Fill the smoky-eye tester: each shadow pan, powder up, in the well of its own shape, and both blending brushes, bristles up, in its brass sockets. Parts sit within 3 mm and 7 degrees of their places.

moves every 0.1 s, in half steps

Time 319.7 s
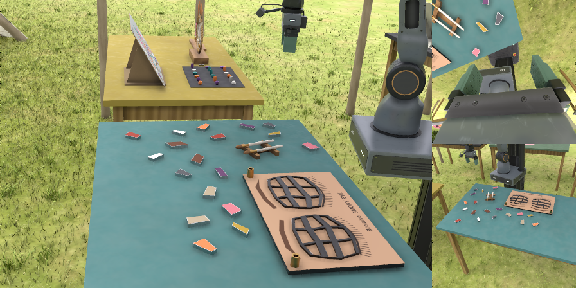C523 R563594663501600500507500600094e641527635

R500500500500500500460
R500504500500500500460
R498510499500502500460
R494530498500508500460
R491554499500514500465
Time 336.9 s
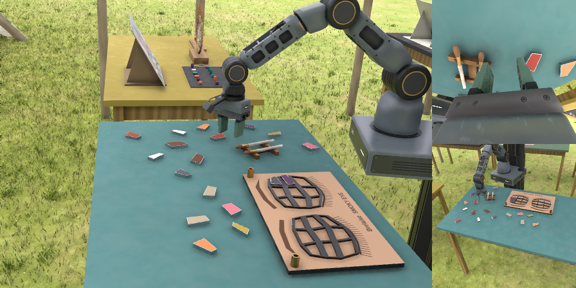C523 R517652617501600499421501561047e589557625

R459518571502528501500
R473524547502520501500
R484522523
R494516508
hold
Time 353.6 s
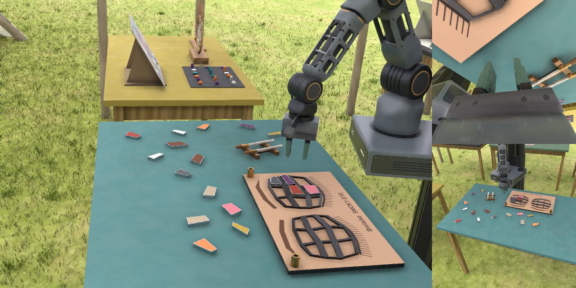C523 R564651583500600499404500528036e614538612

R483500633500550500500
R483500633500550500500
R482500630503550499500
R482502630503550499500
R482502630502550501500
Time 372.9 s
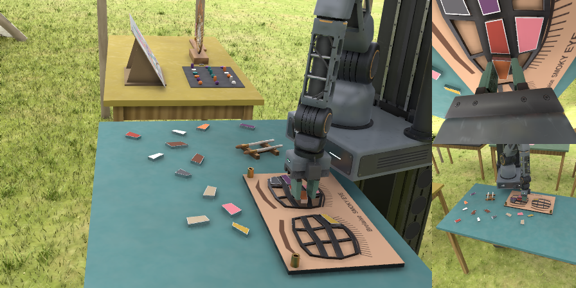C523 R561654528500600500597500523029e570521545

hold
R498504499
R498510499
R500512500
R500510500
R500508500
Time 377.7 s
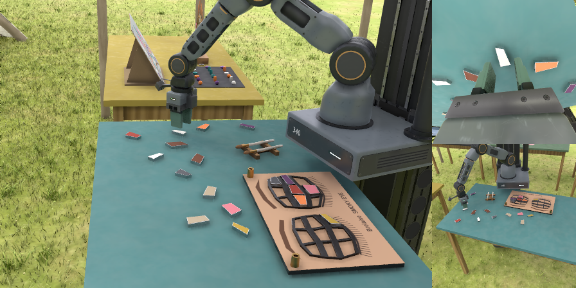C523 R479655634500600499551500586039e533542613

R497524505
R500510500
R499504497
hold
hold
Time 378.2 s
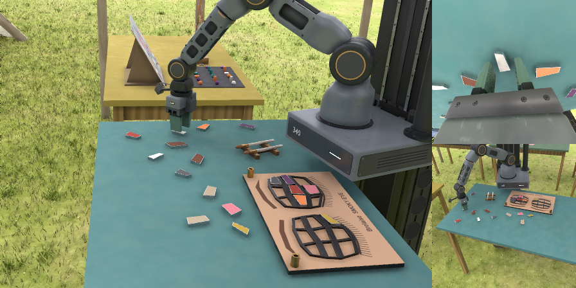C523 R479657634500600500551500586039e532544613

R500506500
R500512500500502500500
R501516498
R501516498500502500461
R501512498
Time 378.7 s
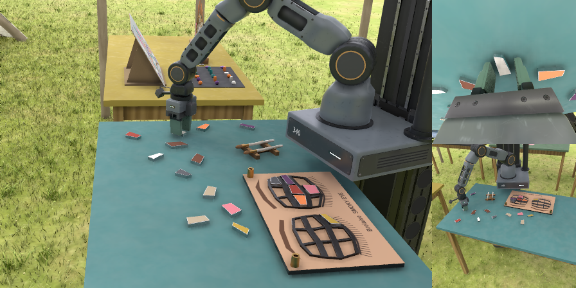C523 R480660634500600500552500585039e531546613

R500508500
hold
hold
hold
hold
R500492500
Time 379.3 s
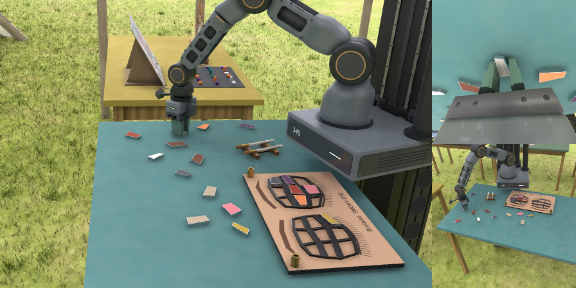C523 R480661634500600500552500585021e531547614

R500480500
R500456500
R502434497500498500500
R512426482500488500500
R525434464500476500500
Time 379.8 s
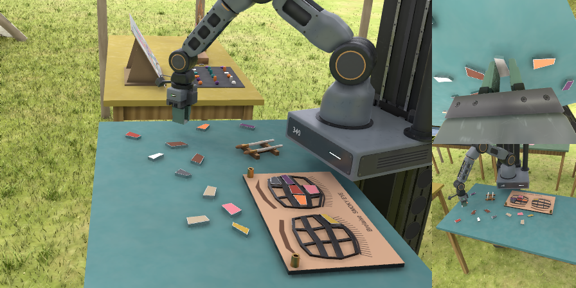C523 R480649633500600500549500587021e536538611

R544458435500460500500
R558480411501444498500
R569494394499434497500
R571498391498432499500
R574500391498430499500
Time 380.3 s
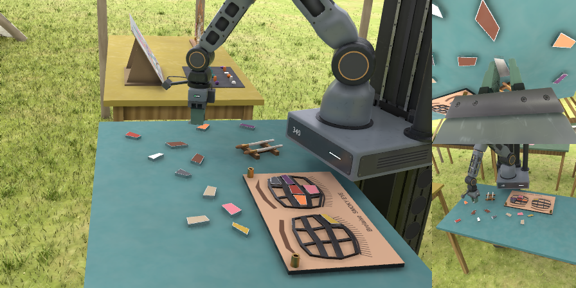C523 R495643610500600500502500600021e544524599

R572500389500430500500
R573502388500430500500
R573502388498430499500
R572500389498430499500
R572500389498430499500
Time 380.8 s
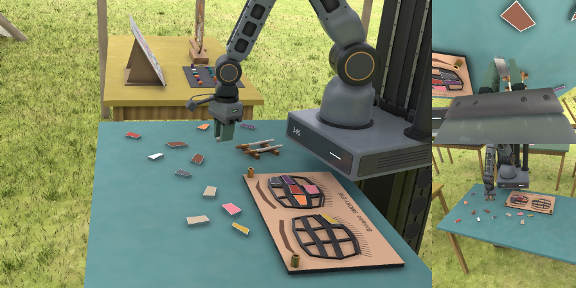C523 R514643582500600500443500582021e553517584

R573500388498430499500
R572500389498430499500
R573500388500428500500
R573500388498428499500
R572502387498430499500
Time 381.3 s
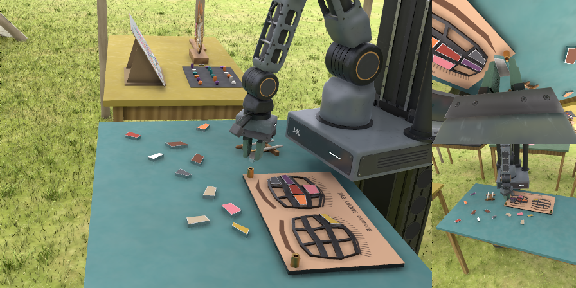C523 R533642553500600501405500532021e562514569

R572504389498432499500
R568510396498434499500
R561522406498440499500
R543542433498458499500
R525554459498476499500
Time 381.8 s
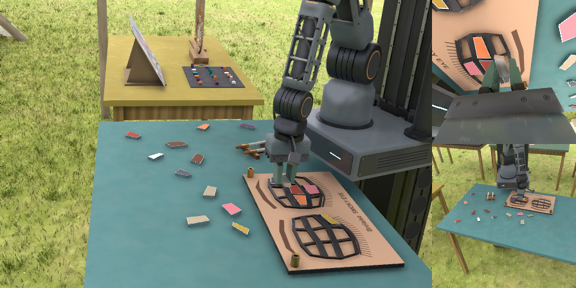C523 R549647530500600501402500479021e568518553

R509546480498490499500
R503530492
hold
R500504500
hold
hold
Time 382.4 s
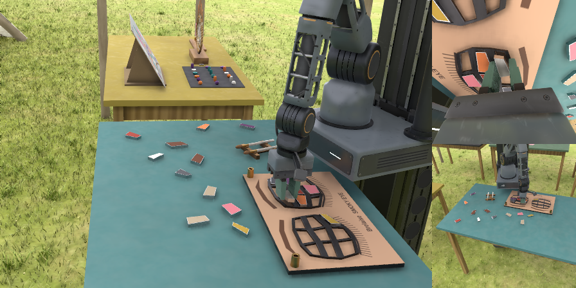C523 R551654527500600500403500474021e565523547

R500506500
R500510500
R498512499
R498510499
R500510500
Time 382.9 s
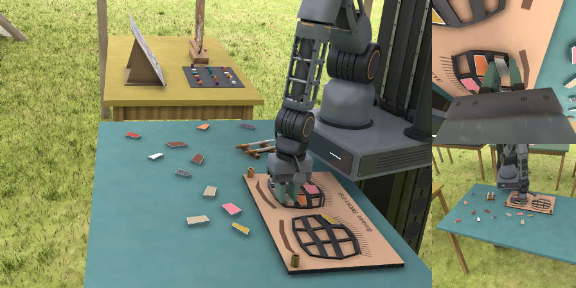C523 R551656527500600500403500474021e564524545

R500508500
hold
hold
hold
R500500500500500500510
R500500500500500500504
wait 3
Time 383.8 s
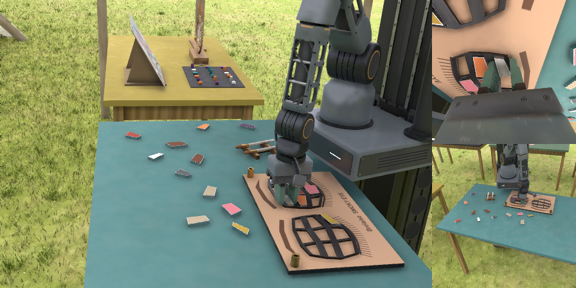C523 R551657527500600500403500474025e563525544

hold
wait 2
R501494503
R499488502
R496478502
R491472506500498500518
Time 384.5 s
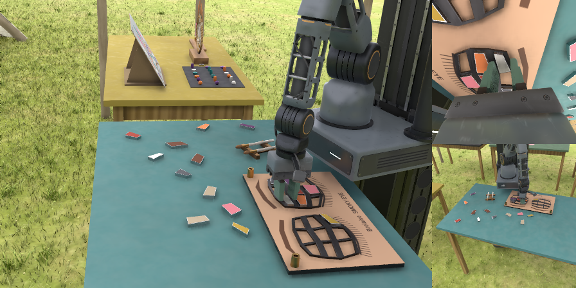C523 R550654527500600500403500474025e564523546

R472476517500492500500
R448486527500486500500
R420494540500480500500
R406498550500476500500
R397500556502474501500
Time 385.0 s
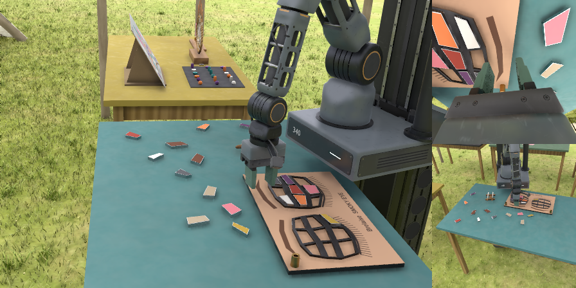C523 R533651537501600499409500459043e557522555

R393500558502474501500
R392500557502474501500
R392500557500474500500
R393502558502472501500
R392502557502472501500
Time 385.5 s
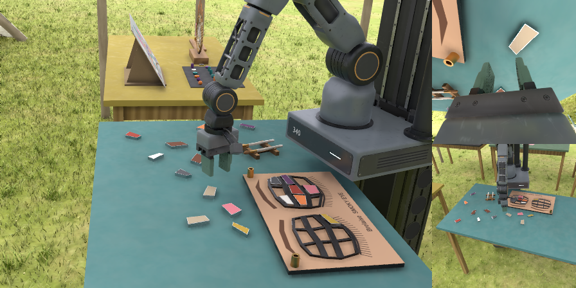C523 R505651551501600500421501438043e544527566

R395504555502474501500
R406508550499478502500
R427518540499482502500
R450526527502488501500
R475522512502494501500
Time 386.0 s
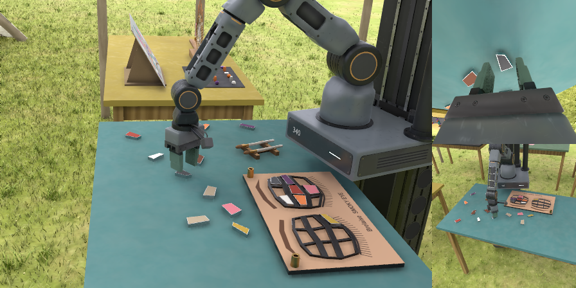C523 R486656562501600500432501426043e534536573

R491514503
hold
hold
hold
R500508500
R500514500
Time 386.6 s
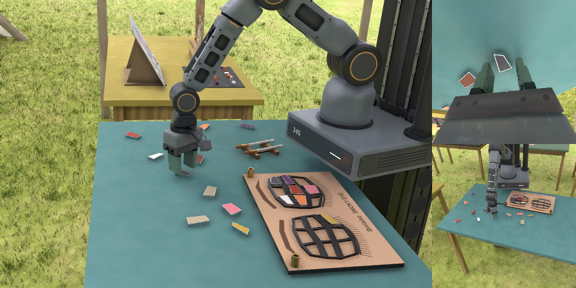C523 R485657562500600500433500426043e533538573

R500516500
R500516500500500500460
R500512500500500500460
R500508500500500500460
hold
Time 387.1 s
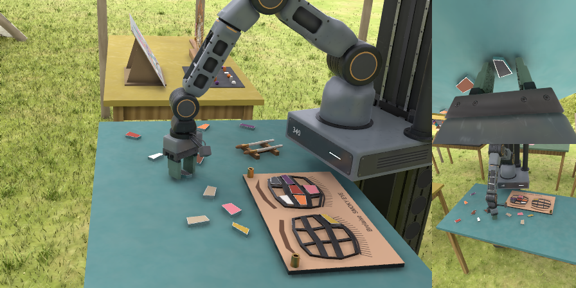C523 R485661562501600500433500426043e531540573

hold
R500500500500500500464
hold
hold
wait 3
R500492500
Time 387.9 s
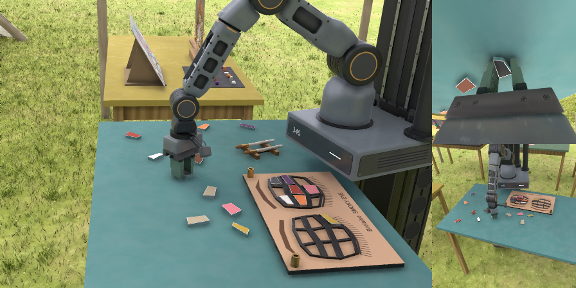C523 R485661562501600500433500426026e531540573

R501482498
R503466495500502500500
R511456488500504500500
R530462467500508500500
R551478443500514500500
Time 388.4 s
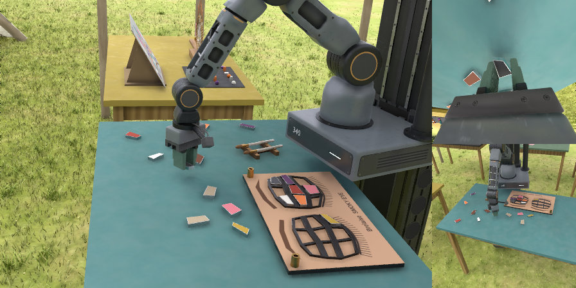C523 R488653559500600500430500428026e536534572

R569490419500520500500
R580496407500522500500
R585500403498524499500
R585500403498524499500
R585500403498524499500
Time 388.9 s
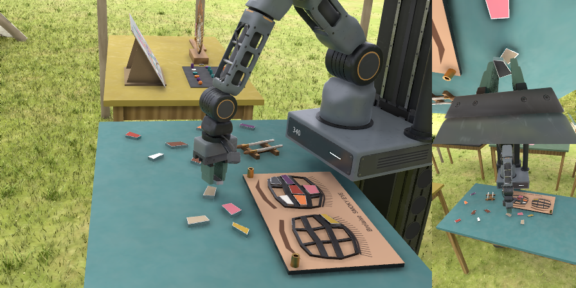C523 R508651535500600500417500444026e546529558

R587500399499524497500
R587500399499524497500
R587500399500524500500
R586500401500524500500
R586500401498526499500
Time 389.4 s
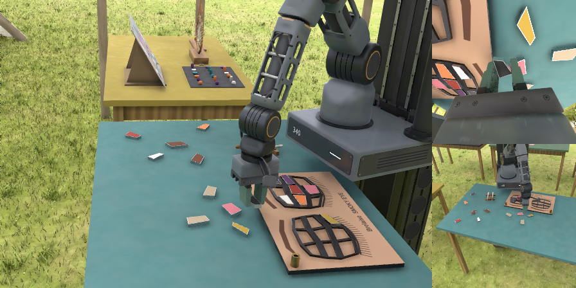C523 R531651510500600501407500463026e559529543

R586502401498526499500
R586502401498524499500
R583502402498524499500
R577502407498522499500
R564508427499518497500
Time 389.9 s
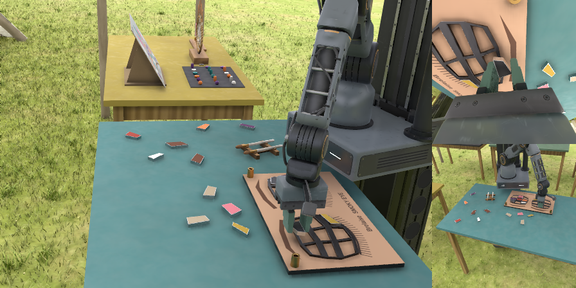C523 R552652485500600500401500484026e572533531

R545514448499512497500
R523514470498508499500
R508508488
R501504498
hold
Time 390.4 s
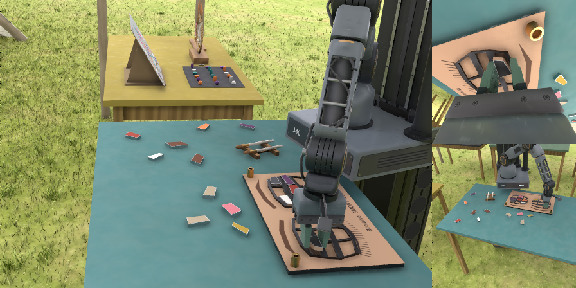C523 R559654478500600500400500491026e575537527

hold
hold
R500504500
R500508500
R500512500
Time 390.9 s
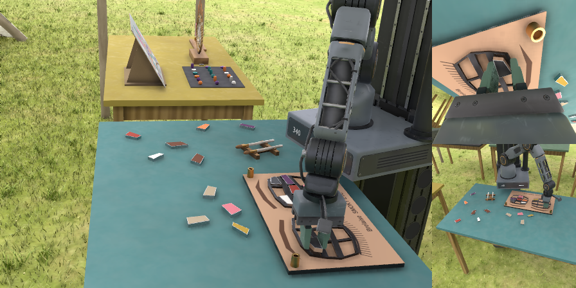C523 R559655478500600500400500491026e575538526

R500510500
R500508500
R500506500
R500506500
hold
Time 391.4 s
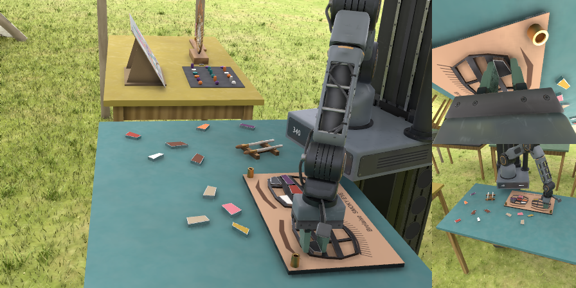C523 R559657477500600500400500491026e574539525

hold
hold
R499500502502500501510
R499500502500500500504
R500500500500500500500
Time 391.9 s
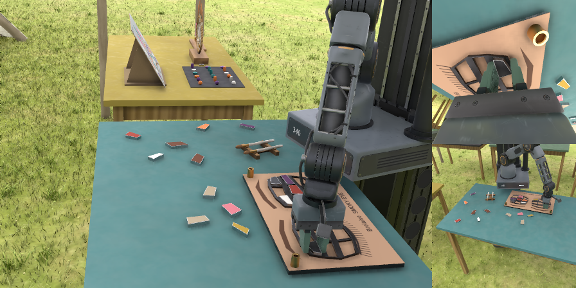C523 R559657478500600500400500491027e574539525

hold
hold
hold
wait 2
R500494500
R499488502
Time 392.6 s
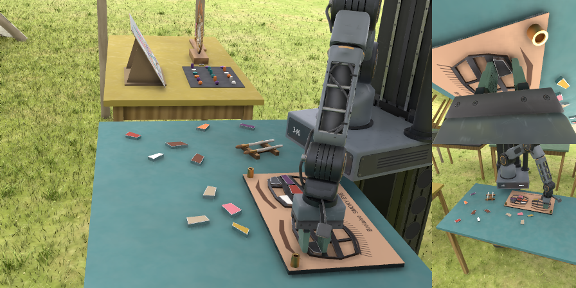C523 R559657477500600500400500491030e574539525

R496476502500502500500
R487470505500508500515
R463476516500524500500
R438488528500540500500
R411494539500558500500
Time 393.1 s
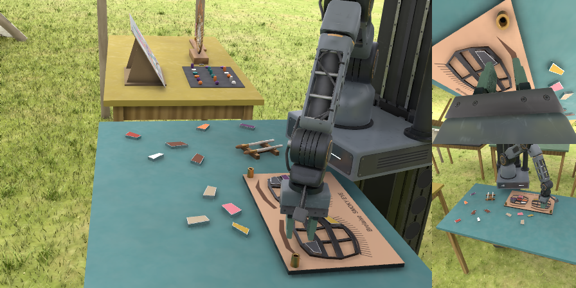C523 R549652482500600500401500512038e571535529

R394498547500570500500
R384500550500574500500
R384500550500574500500
R383500549500576500500
R384500550500574500500
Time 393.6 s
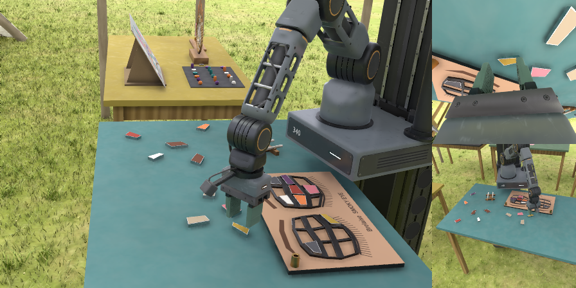C523 R519651494501600500430501571045e556537537

R388504548502572501500
R394506547502568501500
R418518536502554501500
R443524524499538502500
R471524512499518502500
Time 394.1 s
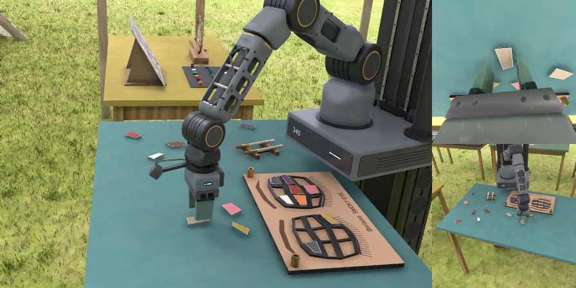C523 R498655504501600500472500596045e543544542

R489514505500506500500
R500508500
hold
hold
hold
R500504500
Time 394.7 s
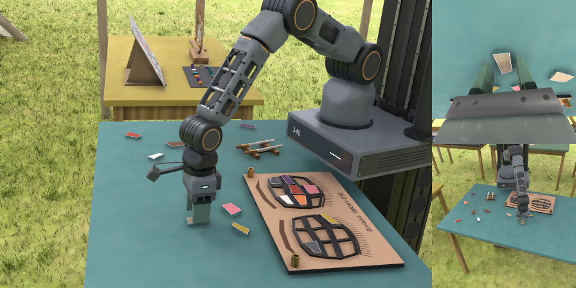C523 R497657504501600500472500596045e542546542

R500512500499498502500
R500516500
R500516500500498500460
R500512500500498500460
R500508500500498500460
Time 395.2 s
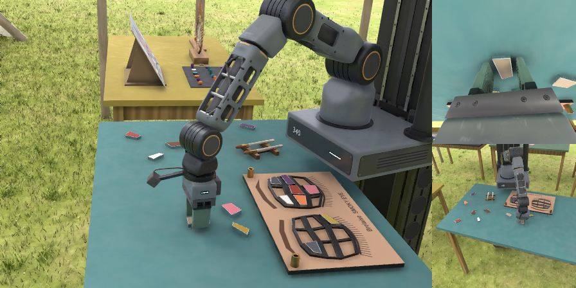C523 R497660504500600500471500596041e541548542

R500504500
R500502500500500500463
hold
hold
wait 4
R500492500
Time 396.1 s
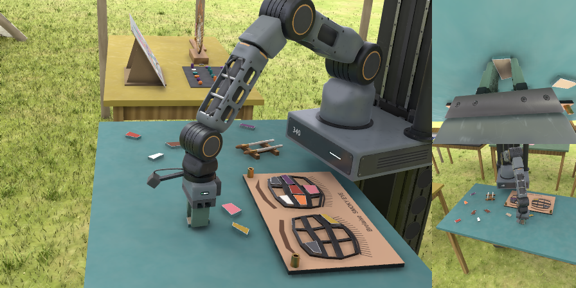C523 R497661504500600500470500596027e541549541

R502482501
R503464502500504500500
R510454507500510500500
R527462518500528500500
R546478531500546500500
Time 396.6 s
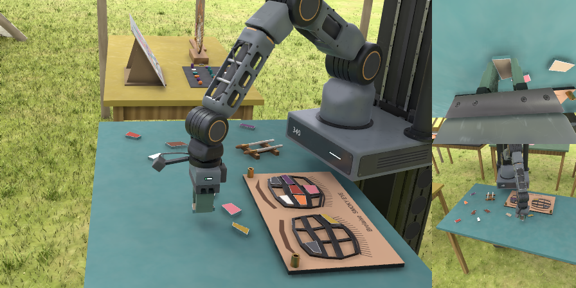C523 R501652506500600500484500599027e544541544

R562490544501562498500
R572496551501572498500
R577500554501578498500
R578500555500578500500
R578500555500578500500
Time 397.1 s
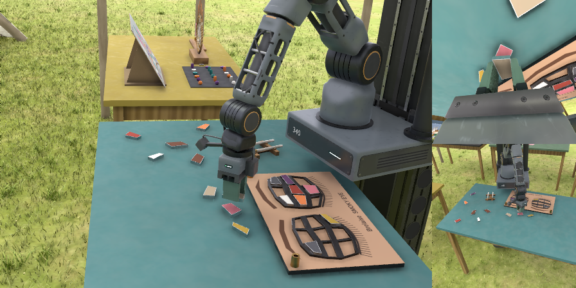C523 R520651520500600500548500588027e552530549

R578500555500578500500
R578500553501580498500
R578500553501578498500
R575500553500576500500
R572502551500572500500
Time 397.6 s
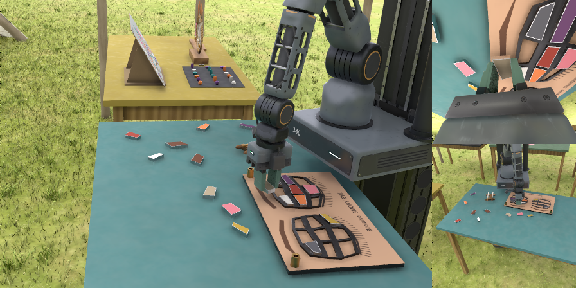C523 R541651534500600500593500536027e560522553

R557508541500560500500
R541514528501542498500
R522512515501522498500
R508508506500508500500
R502504501
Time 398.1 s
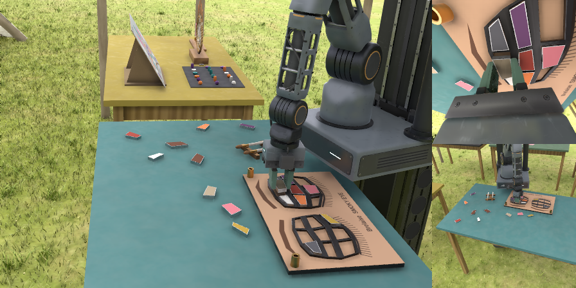C523 R548654539500600500599500511027e561521553

hold
hold
hold
R498506499
R498510499
R500512500
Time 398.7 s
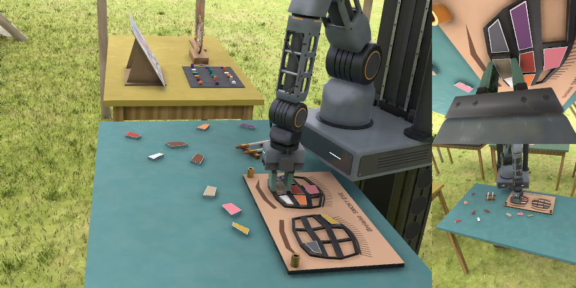C523 R548655539500600501599500511027e560522552

R500510500
R500508500
R500508500
hold
hold
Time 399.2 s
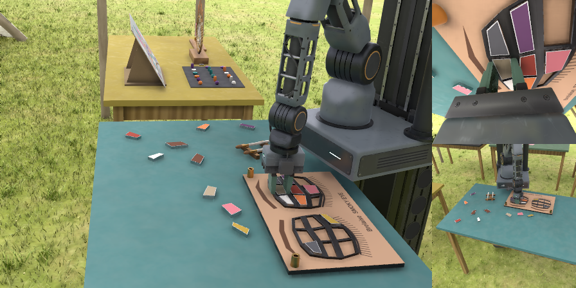C523 R548657539500600500599500511027e559524550

hold
R500500500500502500510
R500500500500502500504
hold
hold
hold
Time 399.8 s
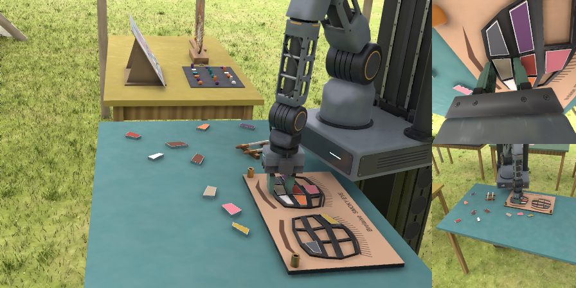C523 R548657539500600500599500510033e559524550

hold
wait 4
R500492500
R499484502
R499468502
R496456507500500500517
